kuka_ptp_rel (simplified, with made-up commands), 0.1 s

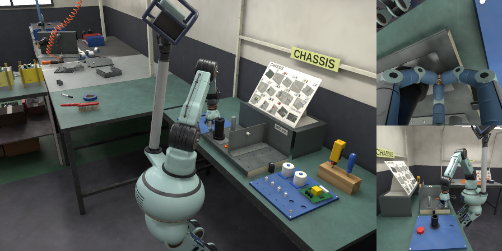R joints -47 40 90 -16 53 22, 351 366 42, -1 -17 -99, 80 59 -11, 7, tips 0 -12 132, 10 5 131, -11 5 132. Torso joints 251. Base. Camera -565 -1111 961, 40 80 -45, 90 -45 0

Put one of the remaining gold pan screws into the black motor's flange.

PTP_REL {A1 0.01, A2 0.11, A3 0.00, A4 -0.03, A5 -0.11, A6 0.03}
GRIP(0.0)
